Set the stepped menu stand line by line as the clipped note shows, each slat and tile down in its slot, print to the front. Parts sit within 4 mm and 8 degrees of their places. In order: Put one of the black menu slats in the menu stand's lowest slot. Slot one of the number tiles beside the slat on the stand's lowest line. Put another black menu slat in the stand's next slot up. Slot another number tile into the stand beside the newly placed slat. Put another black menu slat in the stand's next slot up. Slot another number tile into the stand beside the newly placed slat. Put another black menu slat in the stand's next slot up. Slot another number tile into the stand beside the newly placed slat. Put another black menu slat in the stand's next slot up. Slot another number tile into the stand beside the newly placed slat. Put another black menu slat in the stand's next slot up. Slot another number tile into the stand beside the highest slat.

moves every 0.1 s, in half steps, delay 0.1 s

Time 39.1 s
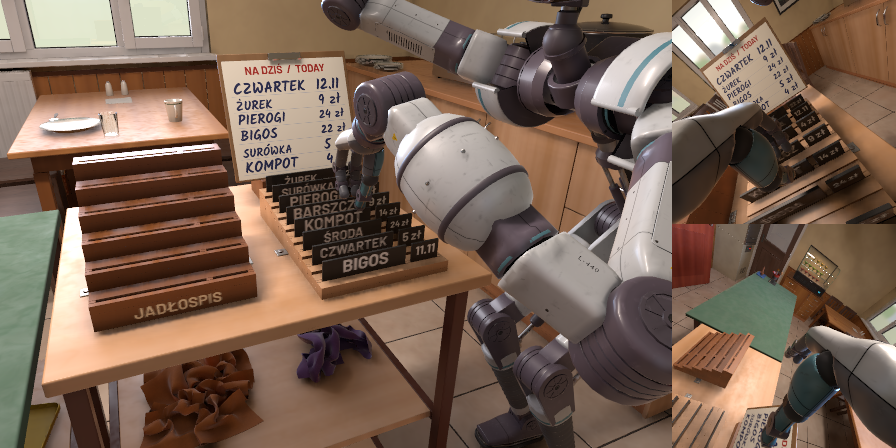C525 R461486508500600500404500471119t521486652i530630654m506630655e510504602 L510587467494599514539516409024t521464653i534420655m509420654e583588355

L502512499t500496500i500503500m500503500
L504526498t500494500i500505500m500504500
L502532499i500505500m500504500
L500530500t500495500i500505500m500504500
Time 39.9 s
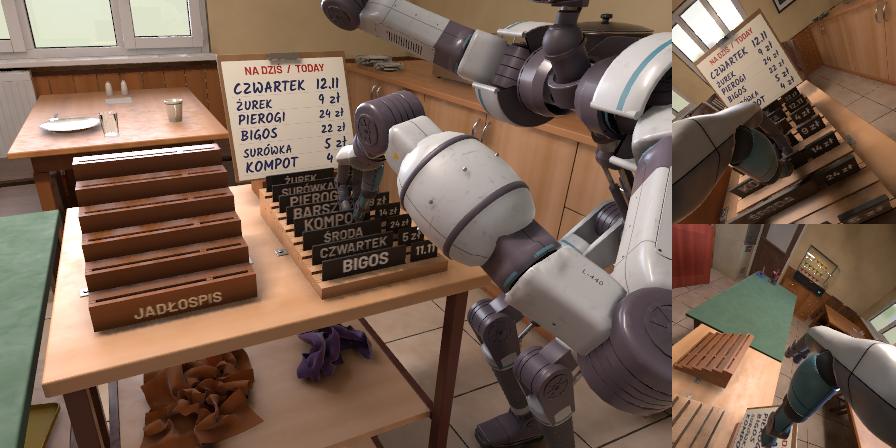C525 R461486508500600500404500471119t521486652i530630654m506630655e510504602 L510594467494599514539516409005t522454654i534429655m509428654e587591355

Lt499500500i500501500m500505500
Lt500495498i499503499m500501499
Lt501485494i498506497m499504497
Lt502477491i498510496m499508495
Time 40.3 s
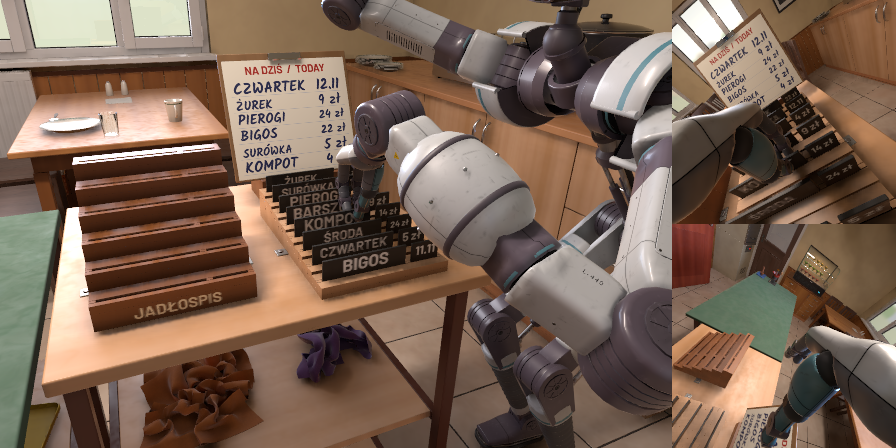C525 R461486508500600500404500471119t521486652i530630654m506630655e510504602 L510594466494599514539516409002t522453654i533431655m509431654e587591355

L500498500t503477491i498511495m499510495
L500492500
L501478502499500503500i498511496
L500460500498500505500e488476495
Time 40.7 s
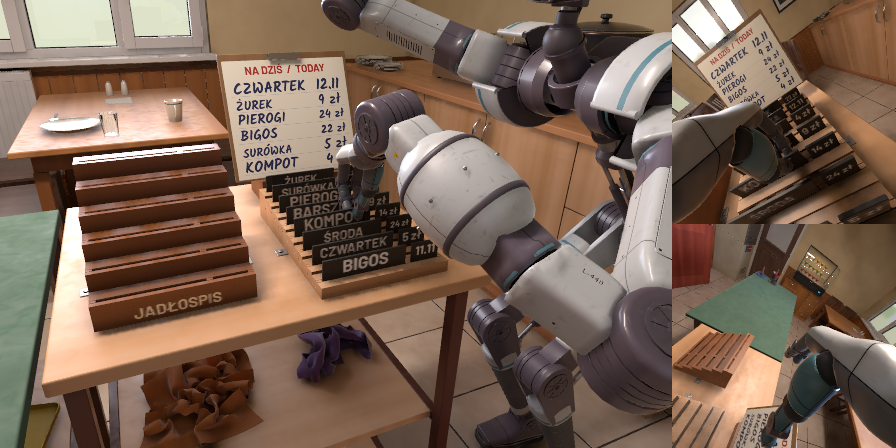C525 R461486508500600500404500471119t521486652i530630654m506630655e510504602 L510593466494599514539515409000t522451653i533432654m509431654e586591355

L495436496e478462496
L488420490e470456498
L469418476
L450428461499500503500
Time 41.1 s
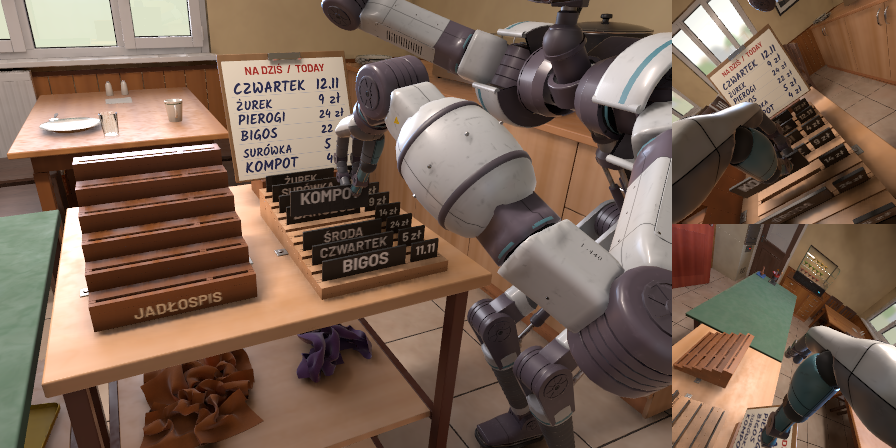C525 R461486508500600500404500471119t521486652i530630654m506630655e510504602 L508579465491599513538516409000t522451653i534432654m509431654e582584355

L435452446497500504500
L426478438497500504500
L423498432497500504500
L421508433496500505500
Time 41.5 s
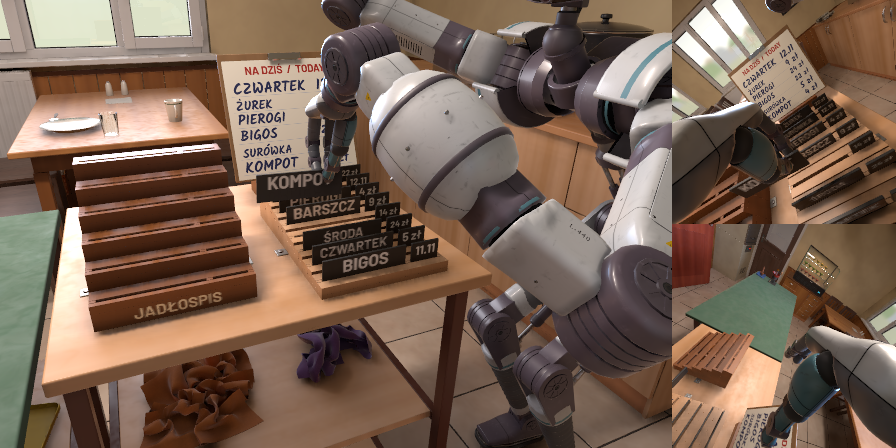C525 R461486508500600500404500471119t521486652i530630654m506630655e510504602 L494570453489599513538516409000t522451653i534432654m509431654e577578355

L422514435495500507500e491492505
L422514435e489490506
L421512433496498505500
L421514433494498506500
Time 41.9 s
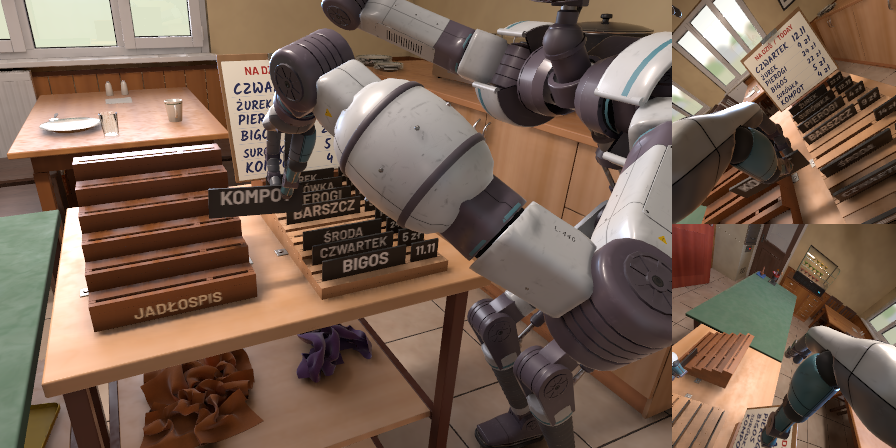C525 R461486508500600500404500471119t521486652i530630654m506630655e510504602 L477573439487599511537515408000t522451653i534432654m509431654e575577357

L421514433495500507500
L422514435495500507500
L426512438
L430512442496498505500e472482515
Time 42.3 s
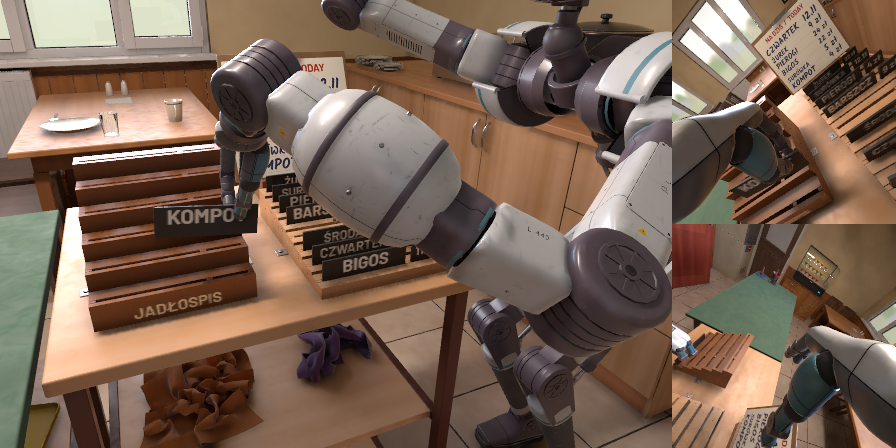C525 R461486508500600500404500471119t521486652i530630654m506630655e510504602 L459576425483598508536514408000t522451653i534432654m509431654e569575360

L438514447e475482513
L447514456
L456516465
L467516472
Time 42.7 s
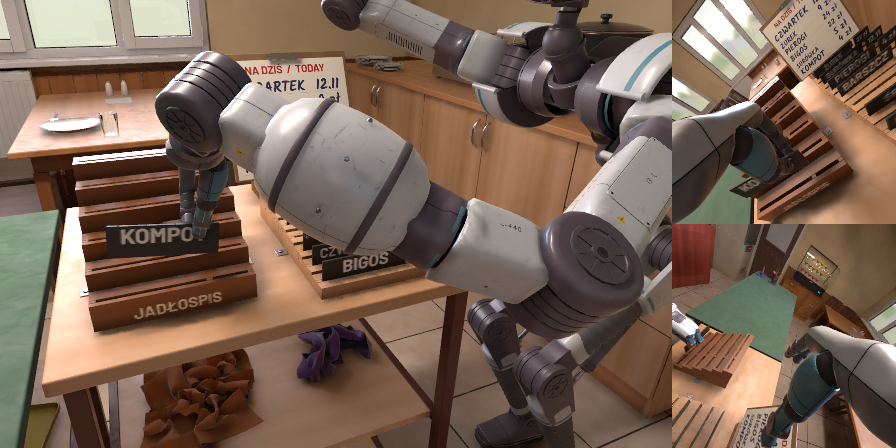C525 R461486508500600500404500471119t521486652i530630654m506630655e510504602 L447579414482598508537514408000t522451653i534432654m509431654e563572364

L480518484
L492518493
L497516499
L500510500
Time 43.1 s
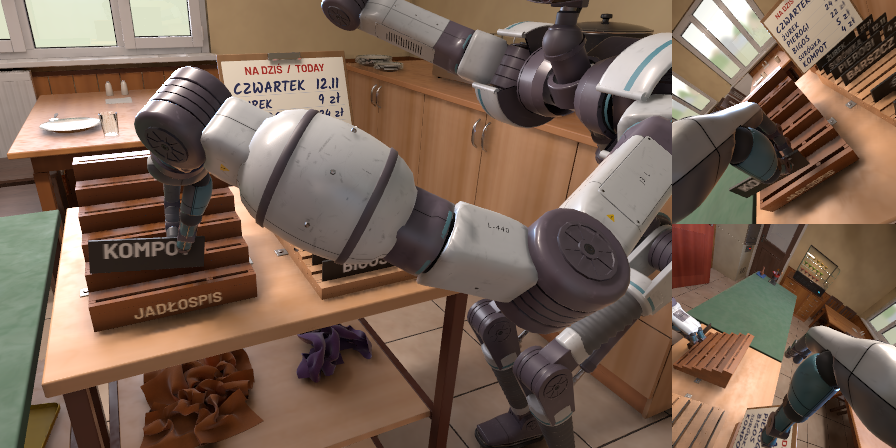C525 R461486508500600500404500471119t521486652i530630654m506630655e510504602 L443583411482598507537513408000t522451653i534432654m509431654e561572366

L500506500
hold
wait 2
L500502500
L500508500
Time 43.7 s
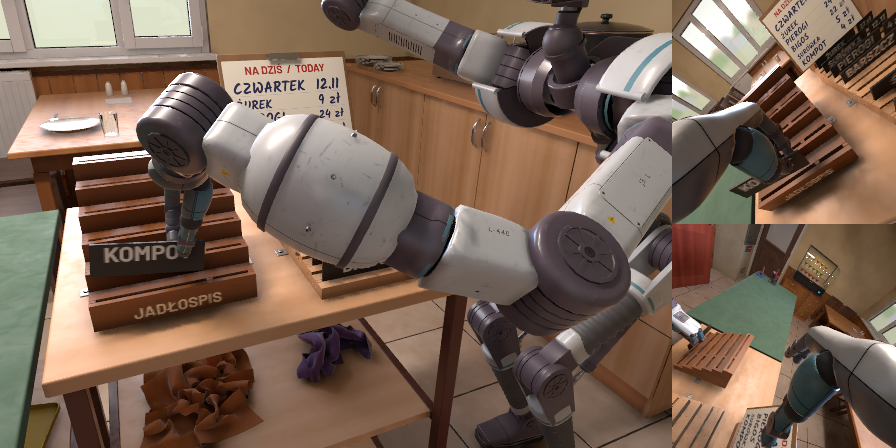C525 R461486508500600500404500471119t521486652i530630654m506630655e510504602 L443584411481598507537513408000t522451653i534432654m509431654e561573366

L497510499
L497512499502500499500
L498512501
L500512500502498499500
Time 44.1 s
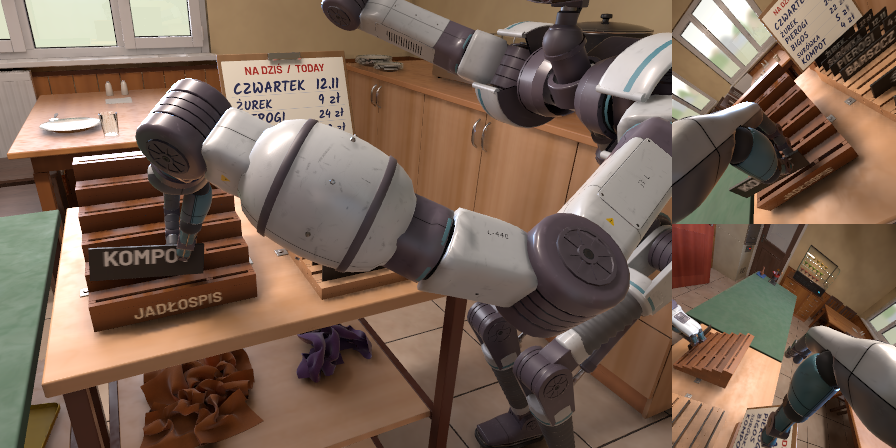C525 R461486508500600500404500471119t521486652i530630654m506630655e510504602 L442586411482598507537514408000t522451653i534432654m509431654e561574367

L498510501
L498510501
L499510503
L500510504502500499500
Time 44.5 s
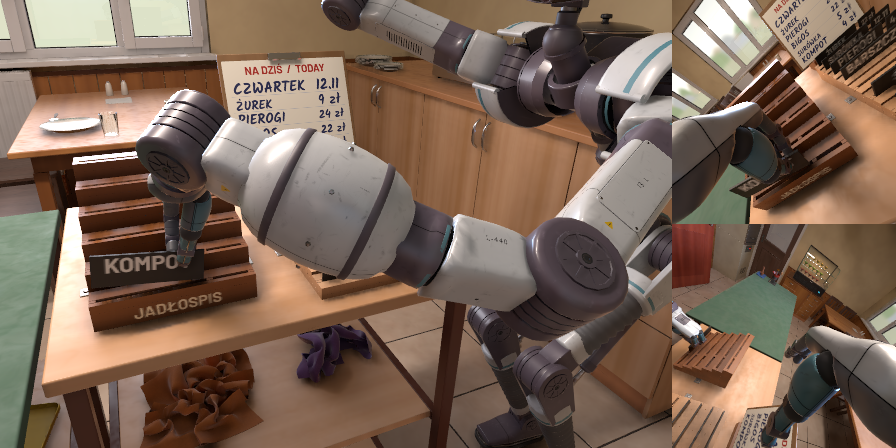C525 R461486508500600500404500471119t521486652i530630654m506630655e510504602 L442588411482598508538514409000t522451653i534432654m509431654e562576367

L500510504
L498510501503500496500
L499510498503500494500
L497510499504500491500
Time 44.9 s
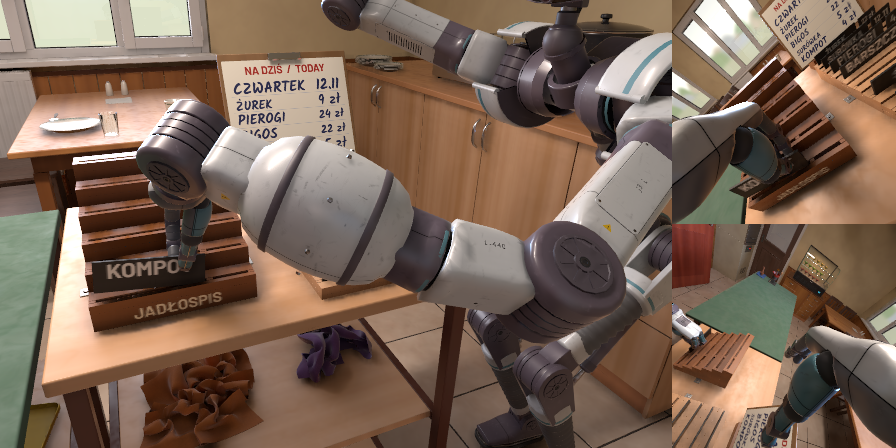C525 R461486508500600500404500471119t521486652i530630654m506630655e510504602 L442591412484598509538515409000t522451653i534432654m509431654e561576368

L496510497503500489500
L494510497504500491500
L494510497502500492500
L495508498502500495500
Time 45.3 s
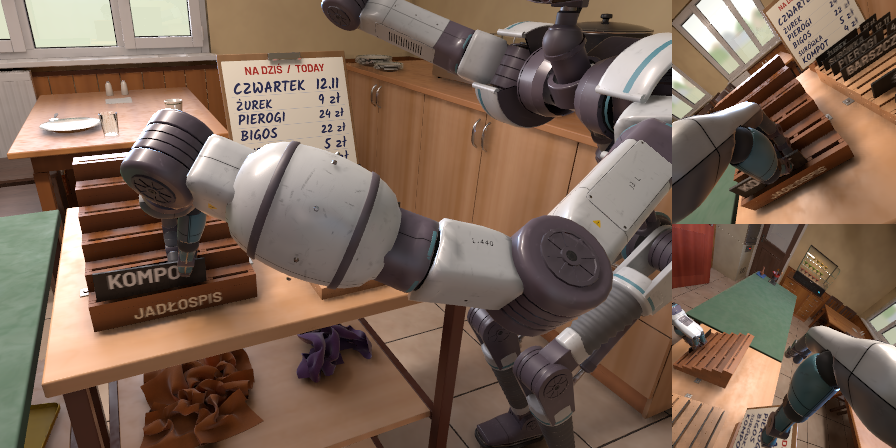C525 R461486508500600500404500471119t521486652i530630654m506630655e510504602 L441593411491599512539515409000t522451653i534432654m509431654e559576370

L498502501
hold
hold
Lt503480493m499509496
Lt501490497i499505498m500504498
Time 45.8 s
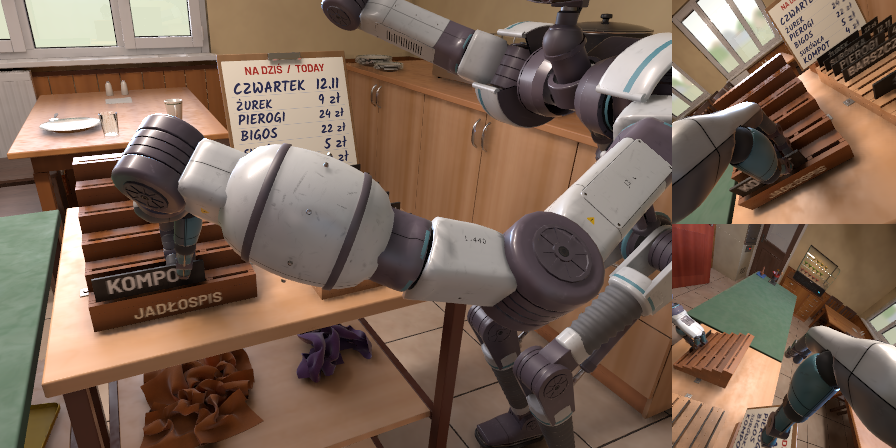C525 R461486508500600500404500471119t521486652i530630654m506630655e510504602 L441593411493599513539515409000t521451653i534432654m509431654e557575371

Lt500500499i500499500m501500500
Lt500501500m500499500
hold
Li500499500m499499500
Lt500501500i500498500m500498500
Lt500505500i500494500m500494500
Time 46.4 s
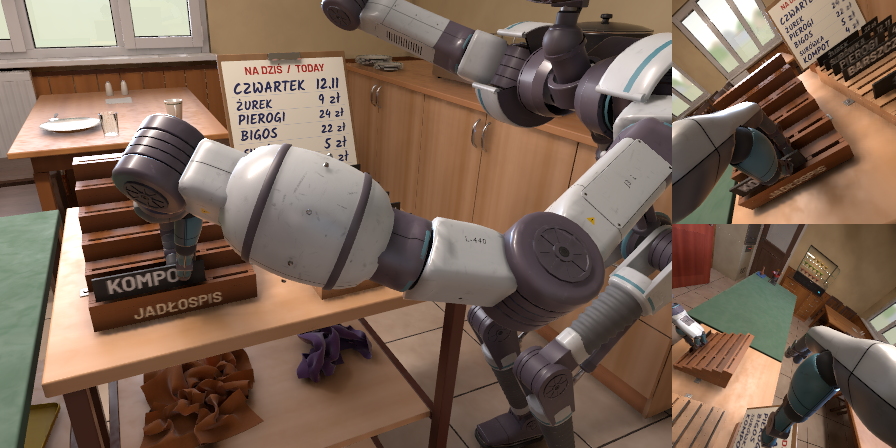C525 R461486508500600500404500471119t521486652i530630654m506630655e510504602 L441593411493599513539515409003t521454653i534430655m509429654e557575371

Lt500507500
Lt500505500
Lt500502500i500499500m500497501
L500488500m500497501
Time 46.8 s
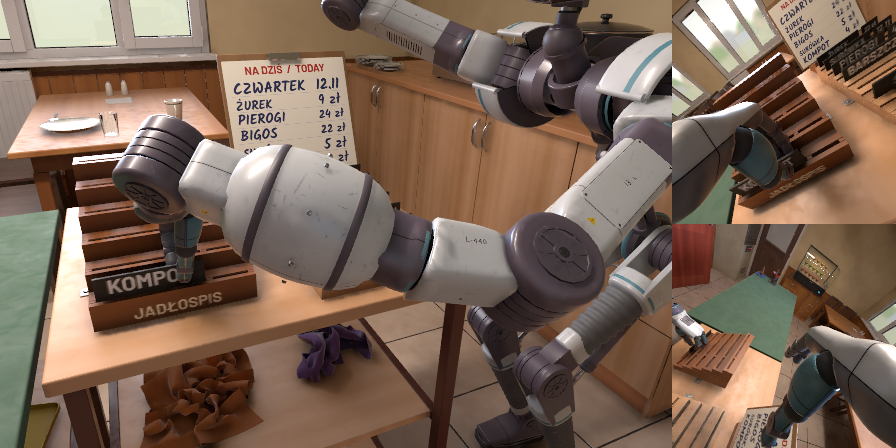C525 R461486508500600500404500471119t521486652i530630654m506630655e510504602 L441594411493599513539515409014t521460653i534424655m509425653e558575371

L501470502m500497502e496482497
L510450515m500499501e500476491
L528436531m500501500e508480485
L545442551e518494479
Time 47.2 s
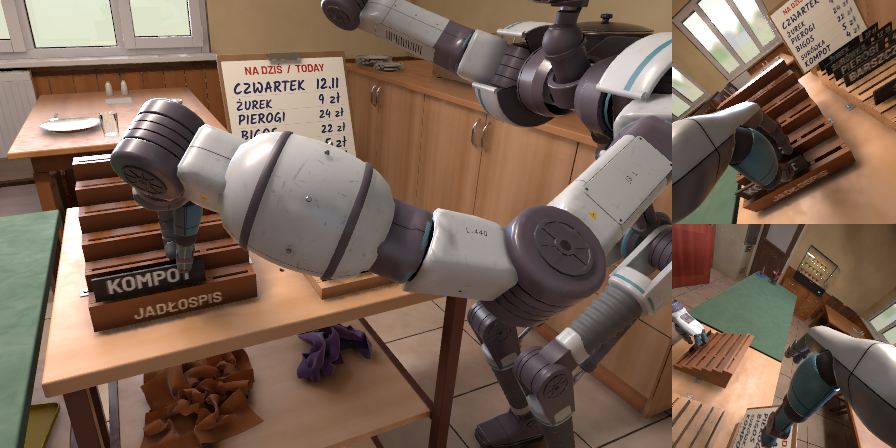C525 R461486508501600500404500471119t521486652i530630654m506630655e510504602 L443586413493599513539515409016t521460653i534424655m509423655e558571369

L561460567
L571484578m500501500
L573496581
L571502582504502498500
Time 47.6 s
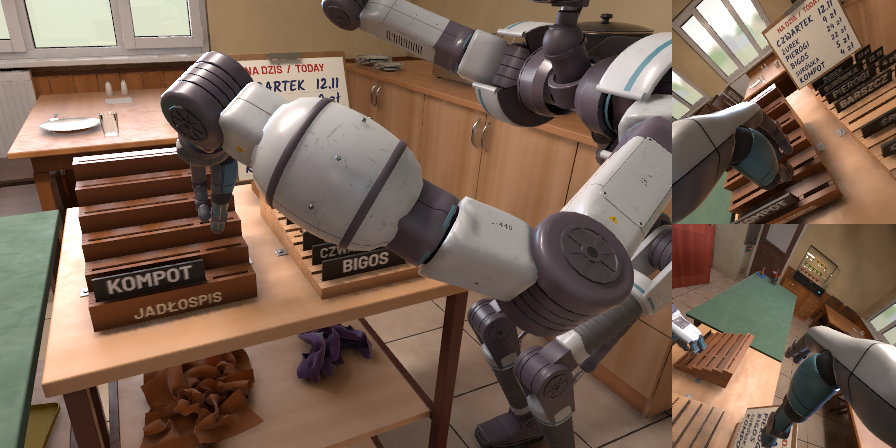C525 R461486508500600499404500471119t521486652i530630654m506630655e510504602 L454579426492599512539514409015t521460653i534424655m509424655e563574365

L571504582e525522487
L573504581
L573504581
L573504581
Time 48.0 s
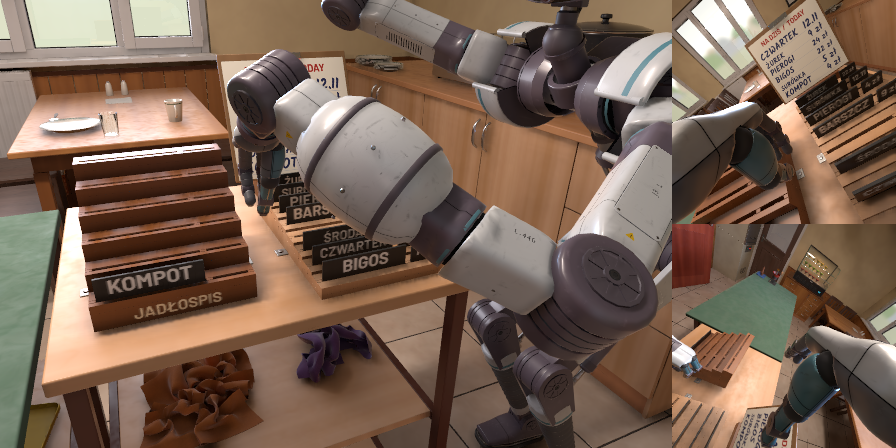C525 R461486508501600499404500471119t521486652i530630654m506630655e510504602 L470579443493599513539514409015t521460653i534424655m509424655e568579362

L573504581
L573502581
L573502581504502498500e504510503
L573504581
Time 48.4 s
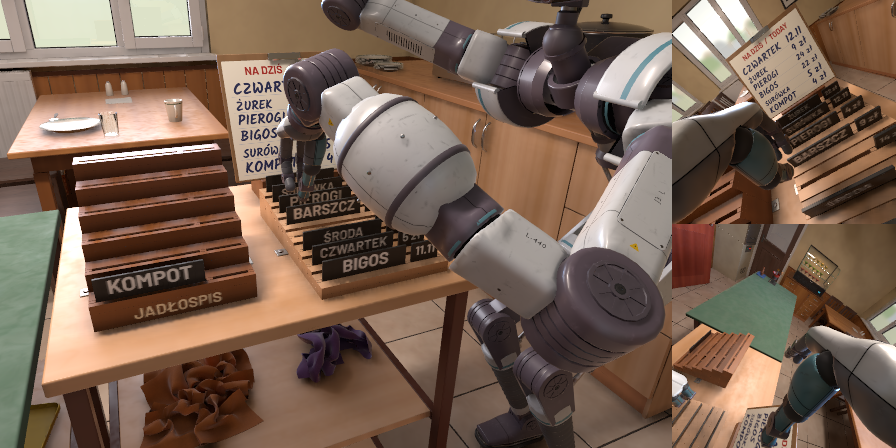C525 R461486508501600500404500471119t521486652i530630654m506630655e510504602 L486580460493599513539515409015t521460653i534424655m509424655e571583362

L573504581
L570504580
L567504578
L562508569
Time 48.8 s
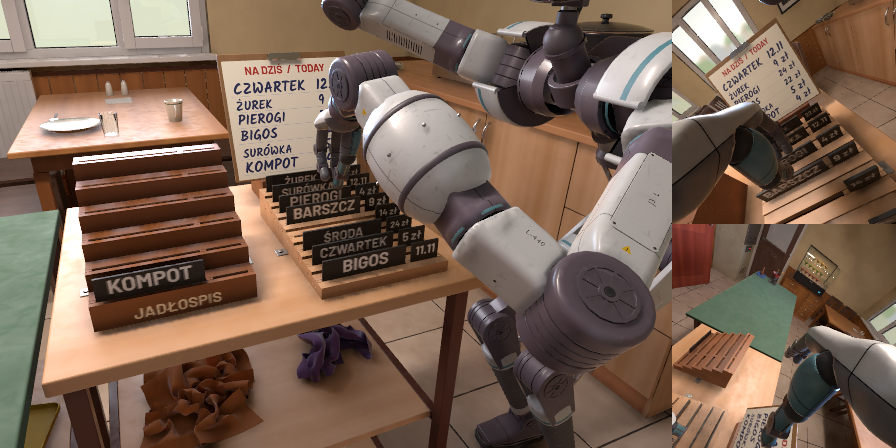C525 R461486508500600500404500471119t521486652i530630654m506630655e510504602 L502580478493599514539515409015t521460653i534424655m509424655e569585364

L554512559
L544518549
L533524537
L521526523
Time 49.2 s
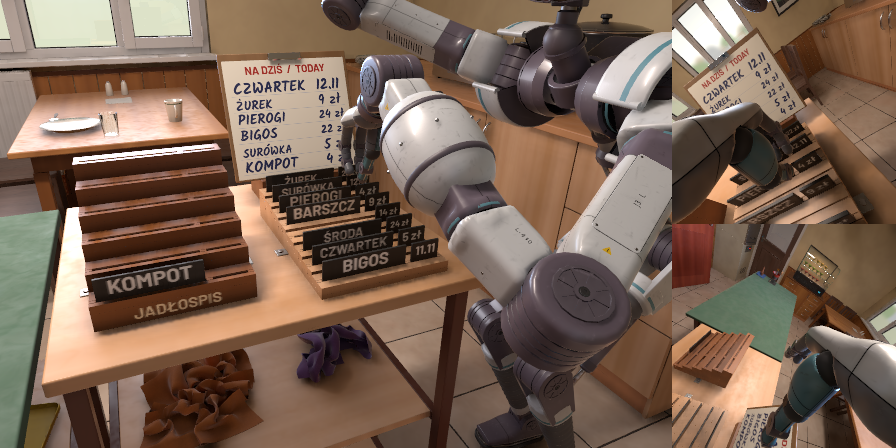C525 R461486508500600500404500471119t521486652i530630654m506630655e510504602 L514583491493599514539515409015t521460653i534424655m509424655e566588368

L510526510
L504520503
L500512500
L500504500
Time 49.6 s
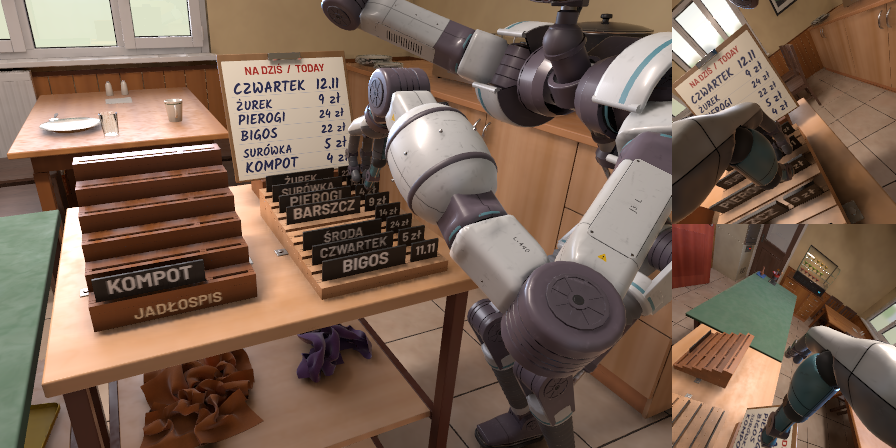C525 R461486508500600500404500471119t521486652i530630654m506630655e510504602 L517589494494599514539516409015t521460653i534424655m509424655e568591369

hold
L500500500
hold
Lm500501500
L500504500t500497500i500504500m500504500
L501510502t500495500i500505500m500505500
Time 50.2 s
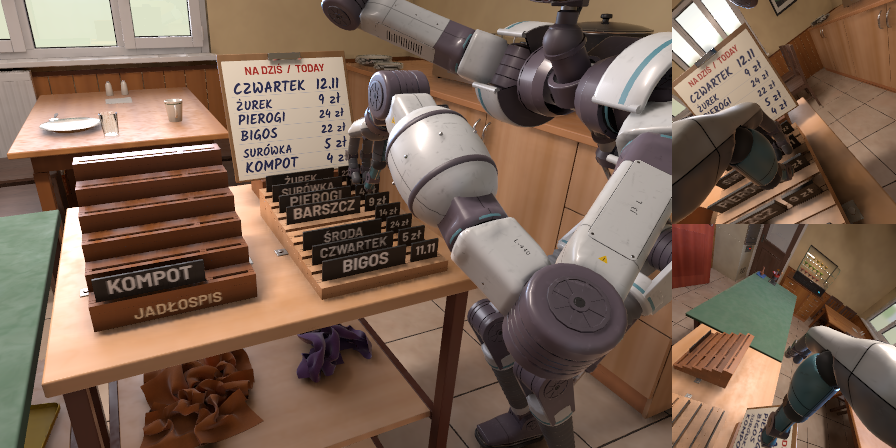C525 R461486508500600500404500471119t521486652i530630654m506630655e510504602 L517589494494599514539516409013t521459653i534425655m509426655e568592369

L501512502i500505500m500506500
L500508500t500496500i500505500m500506500e503498496
Lt500496500i500505500m500506500
L500502500t500501500i500506500m500501499
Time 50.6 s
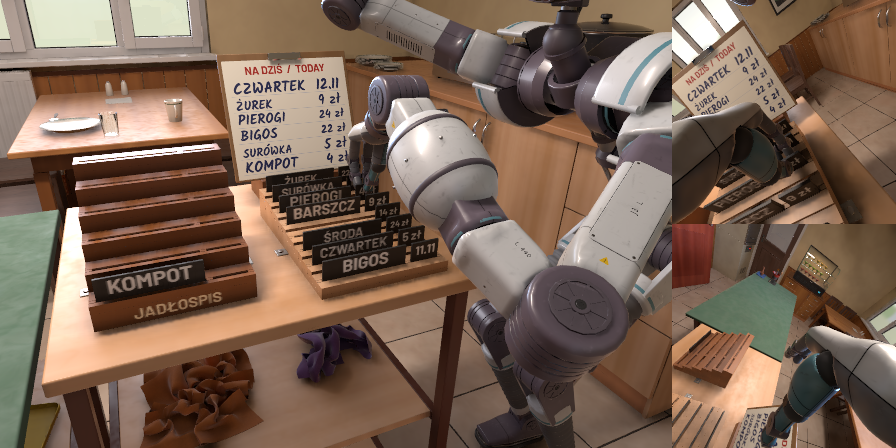C525 R461486508500600500404500471119t521486652i530630654m506630655e510504602 L517591494494599514539516409003t521455653i534431655m509432655e568592369

L500502500t501495498i499502499m500503498
Lt502485495i498505497m499506496
L500500500t503477491i498508496m499510495
L500496500t503477492i498509496m499510495
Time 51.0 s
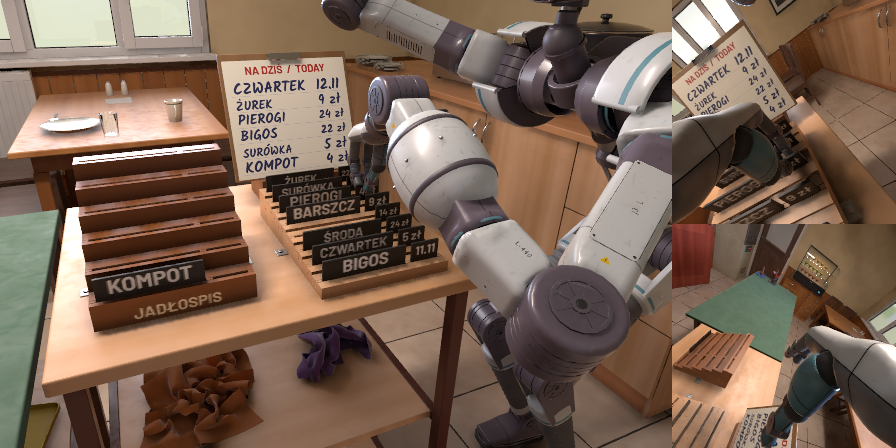C525 R461486508500600500404500471119t521486652i530630654m506630655e510504602 L517591494494599514539516409000t521454653i533433654m509433654e569592369

L500482500i498510496m499511495
L500466500t502479492
L495442496
L490418490
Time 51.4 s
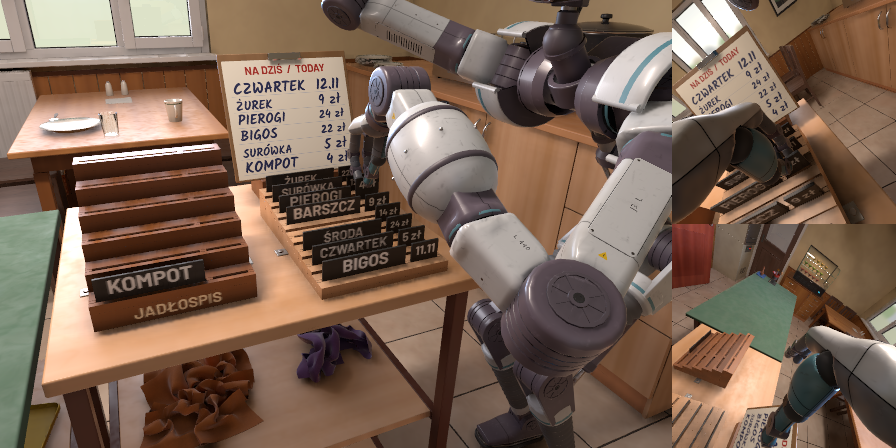C525 R461486508500600500404500471119t521486652i530630654m506630655e510504602 L517586494494599514538516409000t521453653i534433654m509433654e567590369

L475412470
L459426449
L446452429498500501500
L439482417497500504500
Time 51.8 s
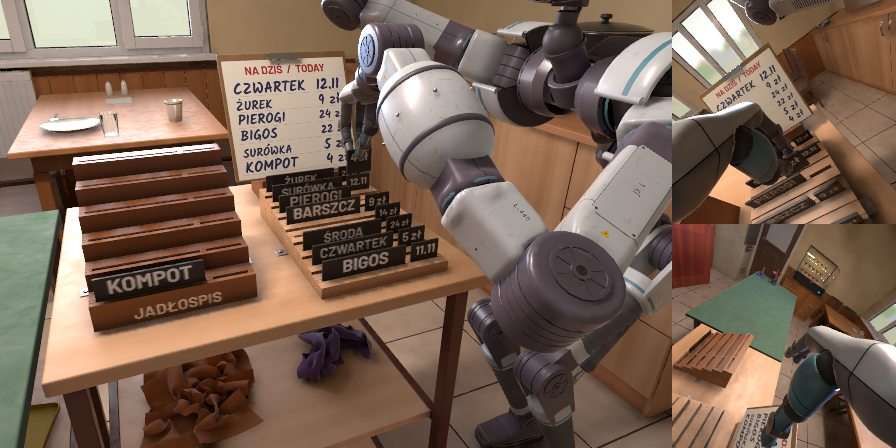C525 R461486508500600499404500471119t521486652i530630654m506630655e510504602 L510569486493599514538516409000t521453653i534433654m509433654e563580368

L435502412497500506500
L435514412495500507500
L433518413495500507500e528496476
L434518415497500506500
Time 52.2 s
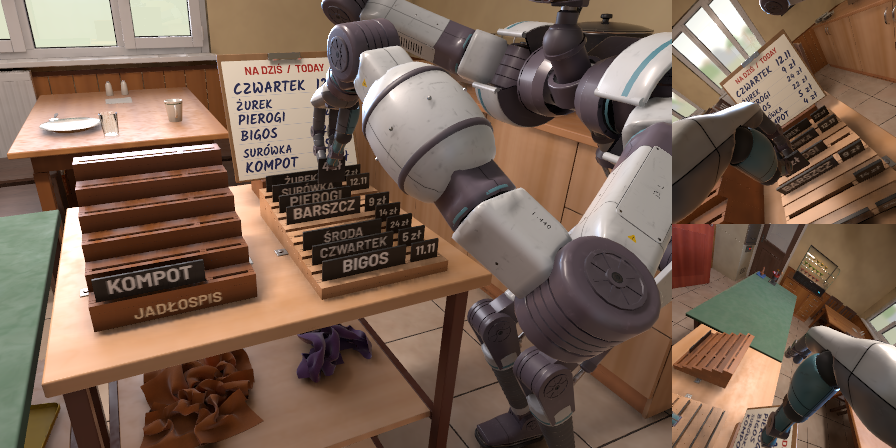C525 R461486508500600500404500471119t521486652i530630654m506630655e510504602 L496570467489599512537515408000t521453653i534433654m509433654e569579362

L436518414497498506500
L436518414495498507500
L435518412495500507500
L435516412495500507500
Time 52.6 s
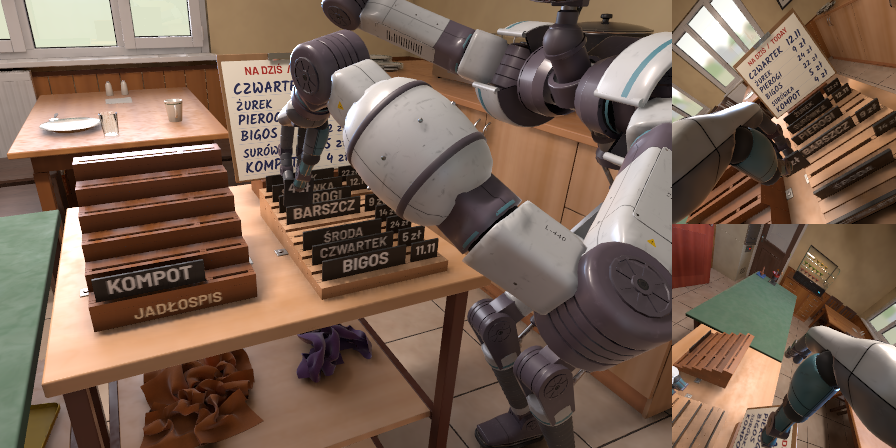C525 R461486508500600500404500471119t521486652i530630654m506630655e510504602 L481573449485598510537515408000t521453653i534433654m509433654e573579359

L437516416494498506500
L439516419494498506500e498490496
L442518426496500505500e496490497
L449518434
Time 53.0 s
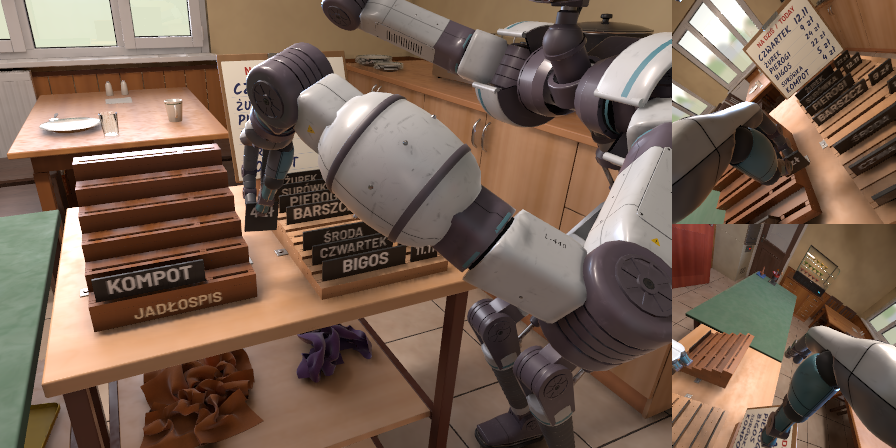C525 R461486508500600500404500471119t521486652i530630654m506630655e510504602 L467577431481598507537513408000t521453653i534433654m509433654e574578358

L457518446
L467518456
L478518471
L490518485
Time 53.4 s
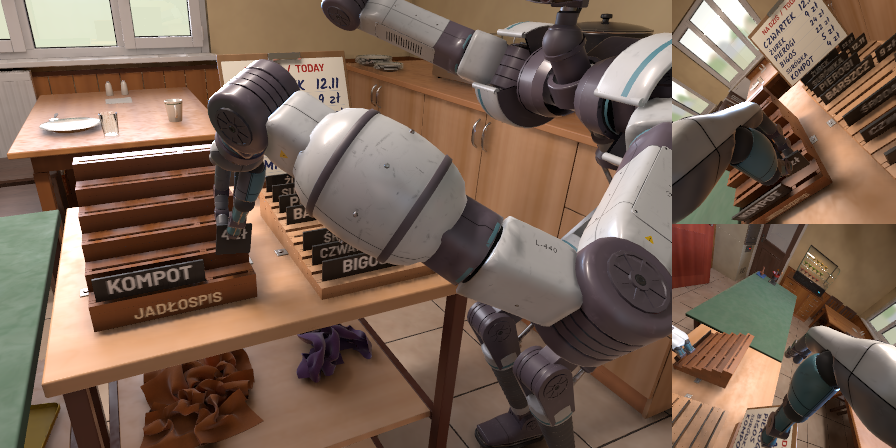C525 R461486508500600500404500471119t521486652i530630654m506630655e510504602 L459581420481598507536513408000t521453653i534433654m509433654e572577359

L495518496
L499514498
L500508500
L500504500
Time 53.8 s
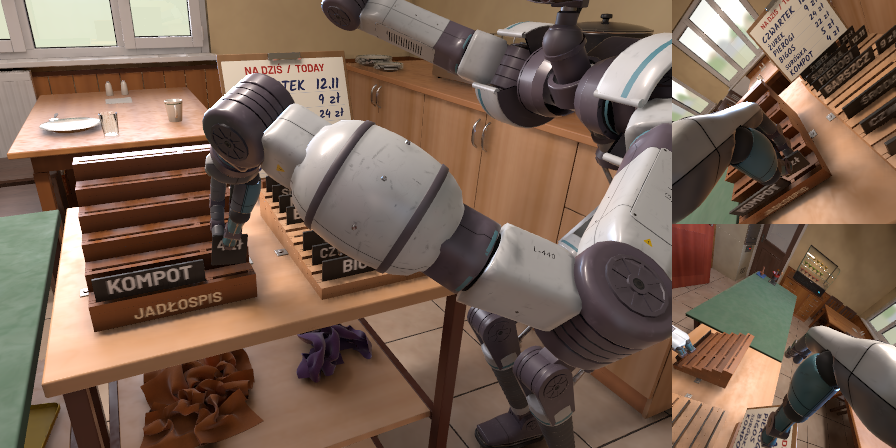C525 R461486508500600500404500471119t521486652i530630654m506630655e510504602 L458585418480598506536513408000t521453653i534433654m509433654e572579359

hold
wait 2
L502502499
L504506498499504503500
L504510498499506503500
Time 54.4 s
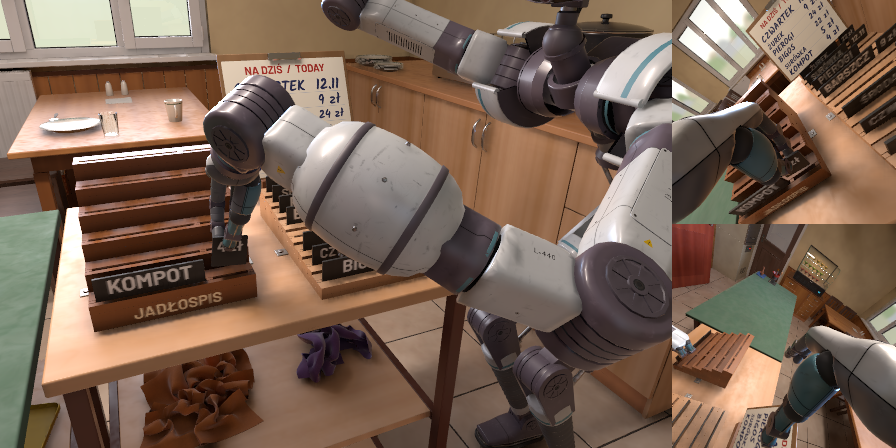C525 R461486508500600500404500471119t521486652i530630654m506630655e510504602 L458585418480598506537513408000t521453653i534433654m509433654e572579359

L502512499
L501512502500502500500
L499510503
L497510504
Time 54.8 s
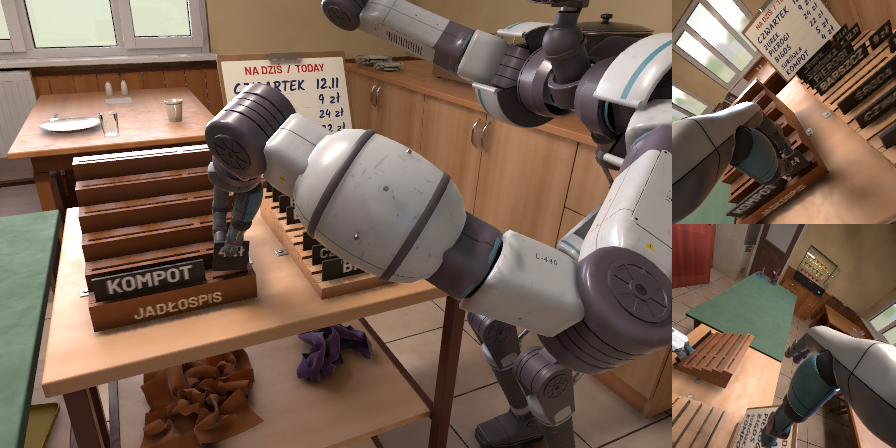C525 R461486508500600500404500471119t521486652i530630654m506630655e510504602 L458588418479598506533513407000t521453653i534433654m509433654e573581359

L499510503
L503510501501500497500
L502508499502500495500
L496508497504500491500
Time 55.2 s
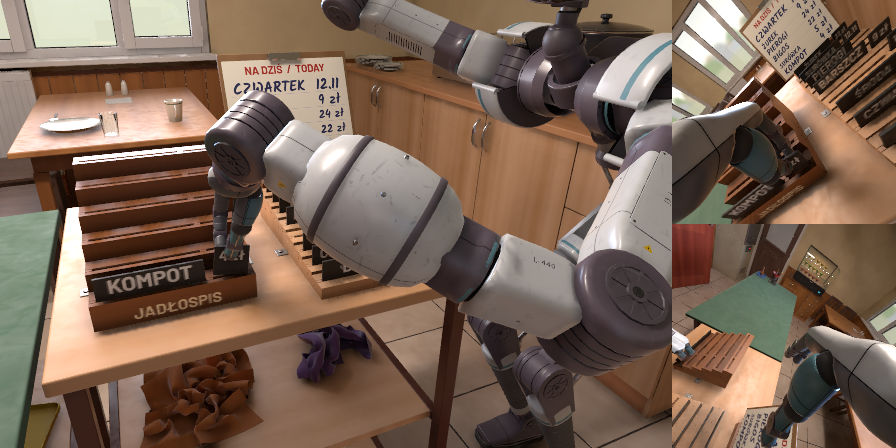C525 R461486508500600500404500471119t521486652i530630654m506630655e510504602 L458590419480598507534513407000t521453653i534433654m509433654e573581360

L494508497507500487500
L492510498506500486500
L492512498504500486500
L492510498505500488500
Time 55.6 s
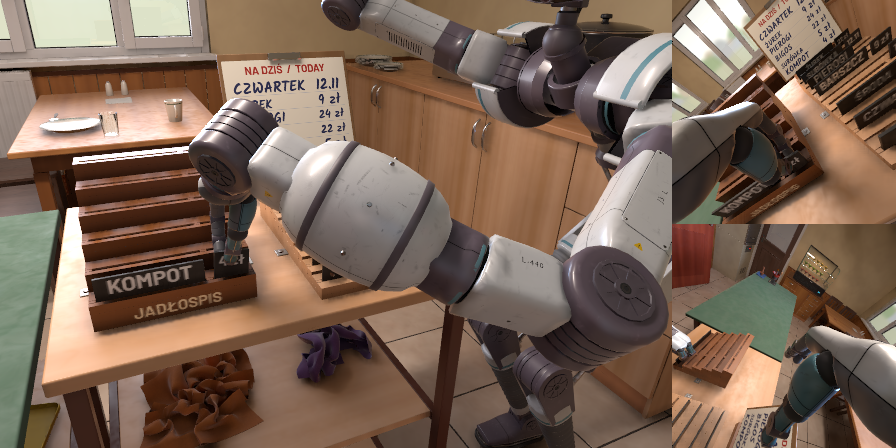C525 R461486508500600500404500471119t521486652i530630654m506630655e510504602 L458591418488599510534514407000t521453653i534433654m509433654e570581362

L496506497
L497502499501500497500
hold
hold
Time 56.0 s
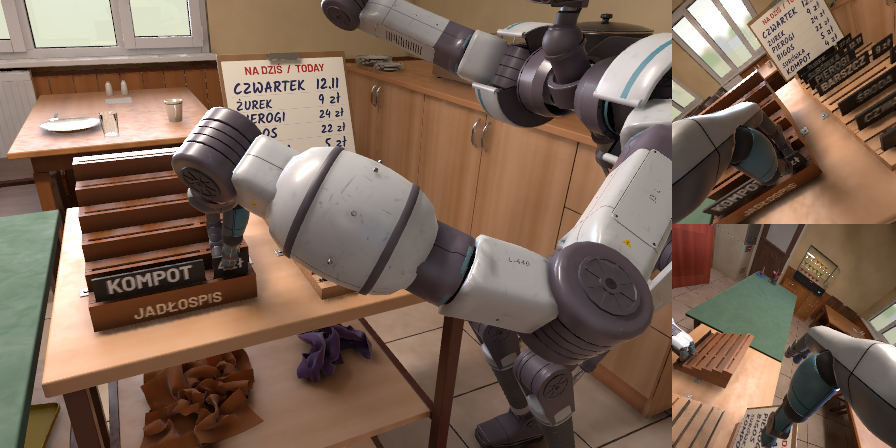C525 R461486508500600500404500471119t521486652i530630654m506630655e510504602 L457593418494599513535514407000t521453653i534433654m509433654e568581363

Lt501480492i498509496m499510495
Lt500490497i499504498m500505498
Lt500501500i500500501m501500500
Li500499500m500499500
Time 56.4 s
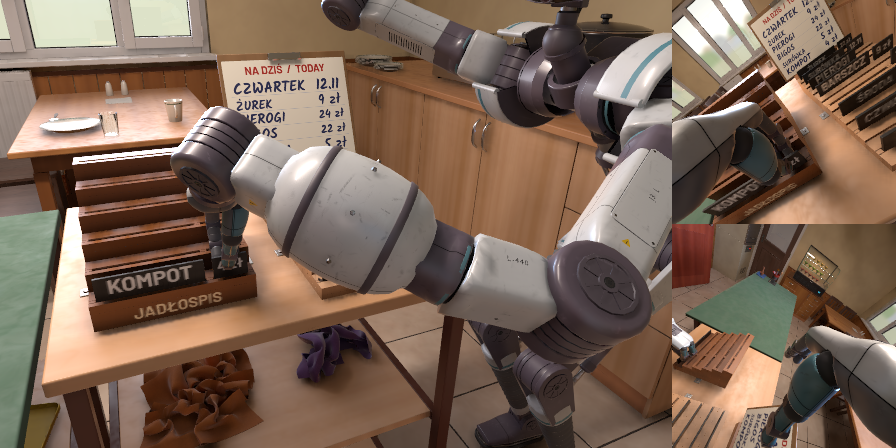C525 R461486508500600500404500471119t521486652i530630654m506630655e510504602 L457593418494599512535514407000t521453653i534432654m509433655e568581364

hold
Lt500500499i500499499m499499499
Lt500501500i500499500m500498500
Lt500505500i500494500m500494500
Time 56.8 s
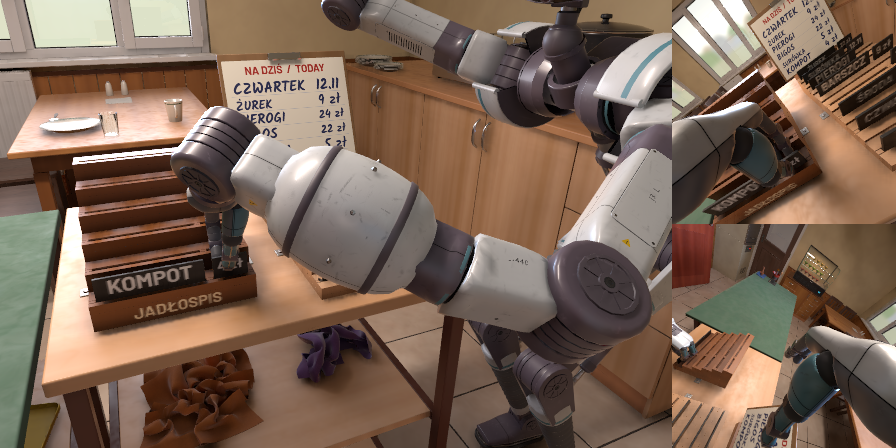C525 R461486508500600500404500471119t521486652i530630654m506630655e510504602 L457593418494599512535514407004t521455653i534431654m508431654e568581364

Lt500506500i500494500m500493500
Lt500504500m500495500
Lt500501500
L500488500m501498501
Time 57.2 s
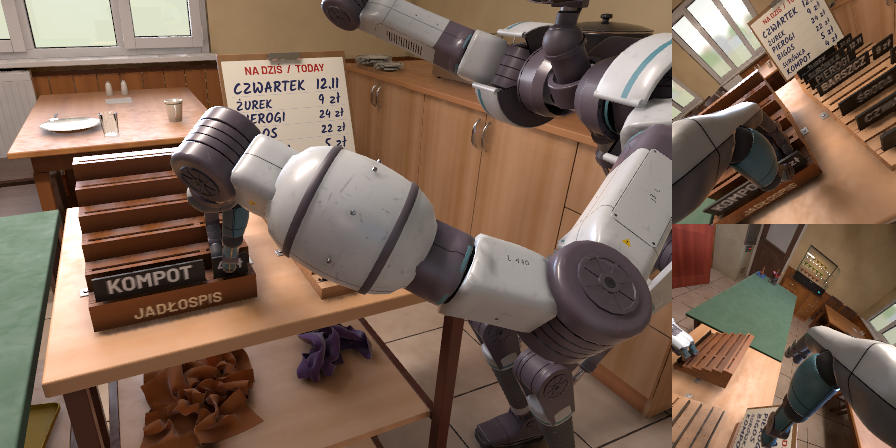C525 R461486508500600500404500471119t521486652i530630654m506630655e510504602 L457593418494599512535514407015t521460653i534425654m508425654e568581364

L501470502e495480496
L509448516
L518436538m500501500
L530442564
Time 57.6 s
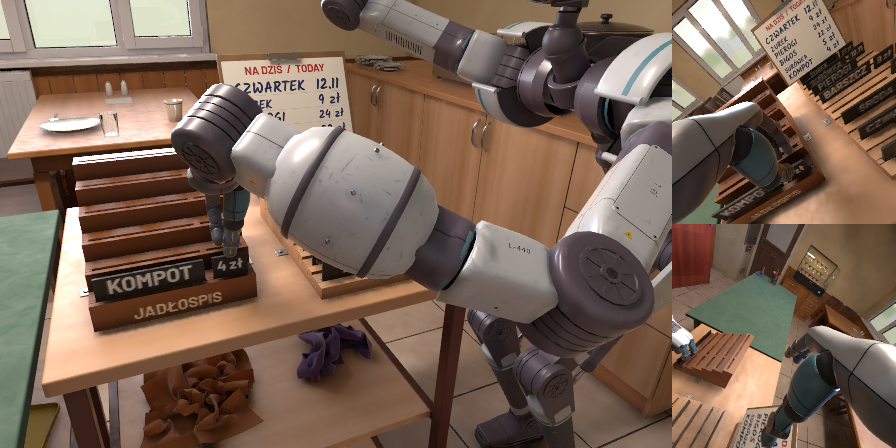C525 R461486508500600500404500471119t521486652i530630654m506630655e510504602 L458585420494599512535514407015t521460653i534425654m509424655e567577363

L541462585
L547482595502498499500
L548494599e504512503
L548500599e500512504
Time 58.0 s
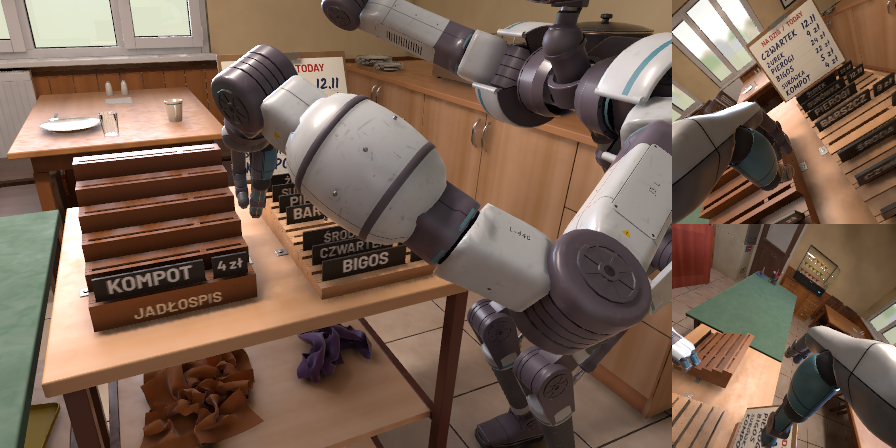C525 R461486508501600500404500471119t521486652i530630654m506630655e510504602 L467578438494599512536514408015t521460653i534425654m509425655e566577363

L548502599504498498500e496514509
L547504600
L547502600
L548502599503500501500
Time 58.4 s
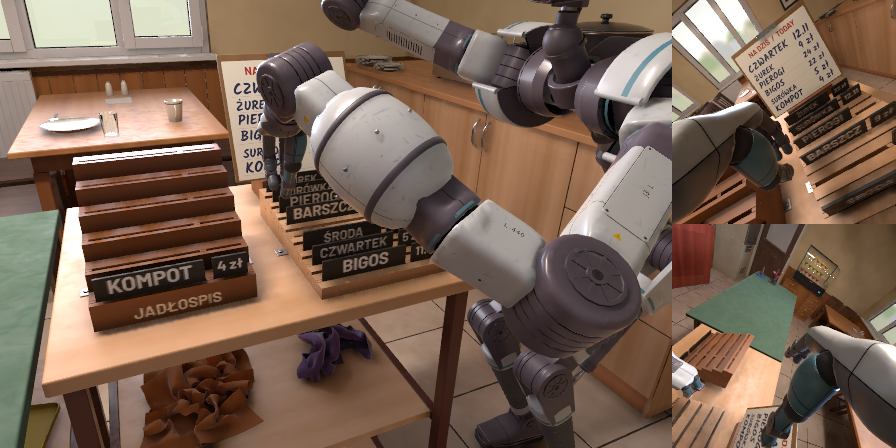C525 R461486508501600500404500471119t521486652i530630654m506630655e510504602 L479578462494599513537514408015t521460653i534424654m509425655e565580366

L548502599503498501500
L547504597
L547504595
L541506585502500499500e477506528
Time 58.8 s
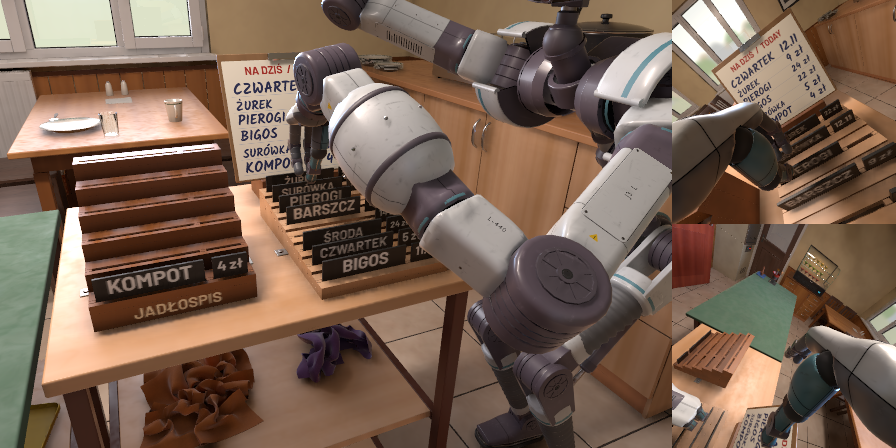C525 R461486508501600500404500471119t521486652i530630654m506630655e510504602 L488579481494599513538515409015t521460653i534424654m509425655e561583371

L537512573e481506524
L529518559
L524524544
L512526527
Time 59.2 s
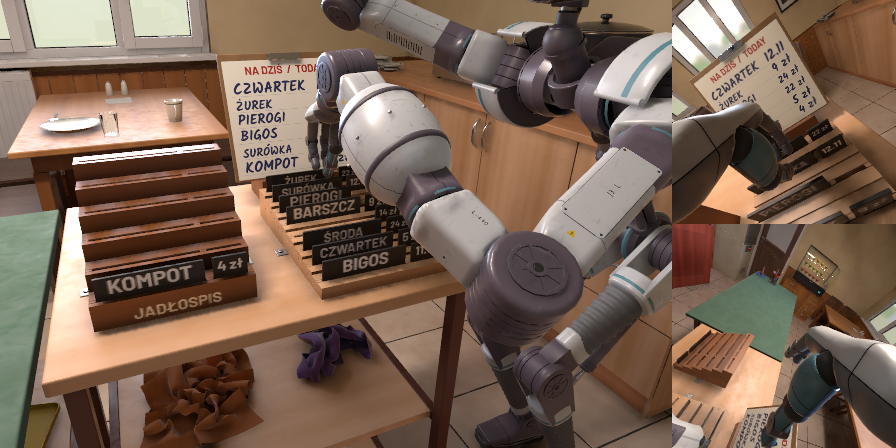C525 R461486508500600500404500471119t521486652i530630654m506630655e510504602 L495582496494599514539515409015t521460653i534424654m509425655e557584376

L507524512
L502518504
L500512500
L500506500
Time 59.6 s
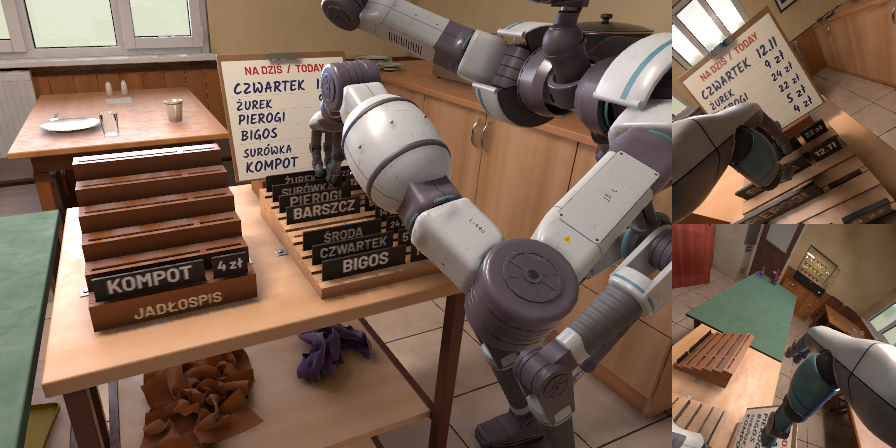C525 R461486508500600500404500471119t521486652i530630654m506630655e510504602 L497586498494599514539515409015t521460653i534424654m509425655e557587378

L500502500
hold
hold
L500508500i500501501m500503500
L501516502t500497501i500504501m500506500
